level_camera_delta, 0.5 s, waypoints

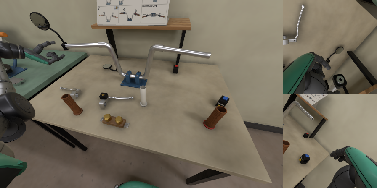R 483 242 118, -5 88 47, -9 -47 88, 96, tips 15 -12 123, 21 106 124, 4 106 125, -13 107 122, -28 104 102. L -471 210 574, 66 -13 74, -8 -99 -10, 39, tips 15 -10 124, 15 -83 125, 7 -44 74, -10 -41 66, -22 -40 59. Base. Head 14 34. Camera 459, -3 71 71, 100 5 0

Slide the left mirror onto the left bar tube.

R500500500 L522496525497499498499t500499500i500500500m500500500r500500500l500500500 B500500500
